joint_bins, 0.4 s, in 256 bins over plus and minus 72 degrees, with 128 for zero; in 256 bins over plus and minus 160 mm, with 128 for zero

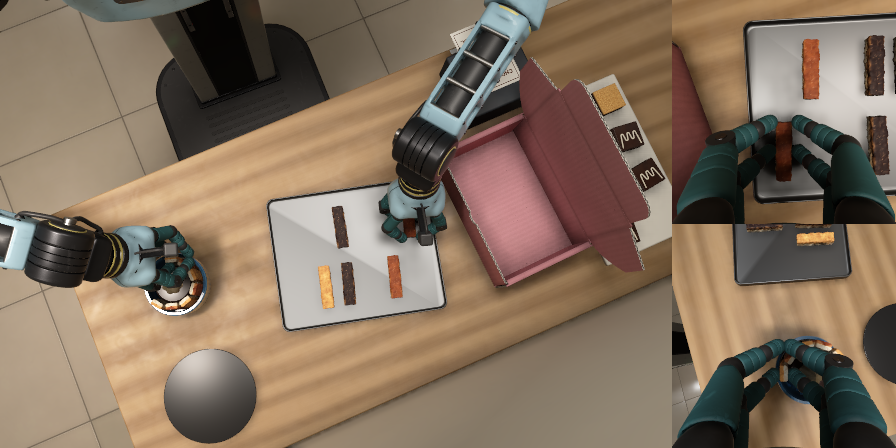R joints 78 69 -96 121 -92 55 -115, 416 -173 90, 11 40 -91, 96 -28 -1, 0, tips 19 -6 130, 19 7 130, -19 11 132, -19 -11 132. L joints 52 53 -74 109 -128 68 -49, 493 185 27, 32 -10 -94, -29 -96 0, 14, tips 19 15 131, 19 -14 131, -19 -17 131, -19 17 131. Torso joints 751. Base. Camera 572 14 1060, -12 6 -99, 36 93 1

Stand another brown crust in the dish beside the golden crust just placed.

128 128 128 128 128 128 128 0 128 126 129 128 131 129 128 130 128 128 125 129 131 130 134 135 135 135 139 35 128 128 128 128 128 128 128 128 128 128 127 128 128 128 128 128
